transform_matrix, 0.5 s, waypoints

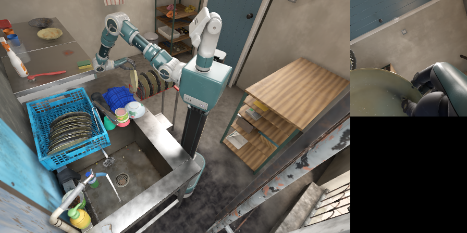R -61 -520 494, -41 60 -69, -79 13 59, 0, tips 16 50 121, 21 64 124, 4 59 124, -12 55 119, -28 62 109. Base. Camera 771 194 1251, -61 -26 -75, -48 87 9
matrix: -0.446 -0.795 -0.411 -0.061 -0.790 0.133 0.599 -0.520 -0.421 0.592 -0.687 0.494; gripper: 0.000; thumb: 0.016 0.050 0.121; index: 0.021 0.064 0.124; middle: 0.004 0.059 0.124; ring: -0.012 0.055 0.119; little: -0.028 0.062 0.109
base: 0.000 0.000 0.000

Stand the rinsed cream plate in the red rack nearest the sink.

matrix: -0.256 -0.725 -0.640 -0.130 -0.845 -0.154 0.513 -0.602 -0.470 0.671 -0.573 0.449; thumb: 0.016 0.064 0.115; index: 0.020 0.049 0.119; middle: 0.004 0.054 0.121; ring: -0.012 0.054 0.118
